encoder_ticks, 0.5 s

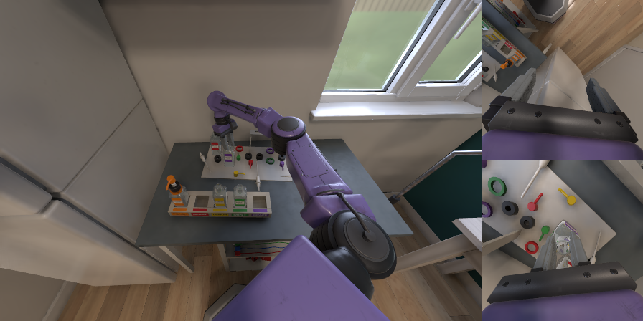R joints 95 34 76 44 -38 -120 41, 618 -366 143, -20 -4 -98, -17 99 0, 27. L joints 170 39 49 86 27 -152 100, 380 250 533, 0 0 -100, 0 100 0, 94. Torso joints 716. Base. Head -38 46. Camera 114 -49 653, 55 -43 -72, -61 -79 0
3130,2434,2917,2551,1612,678,2514,27,3979,2493,2611,3026,2354,323,3182,94,716,0,0,2048,1617,2572

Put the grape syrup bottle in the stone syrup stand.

3282,2678,2868,2983,1663,609,2734,22,3981,2491,2610,3024,2357,322,3183,94,715,0,0,2048,1617,2572
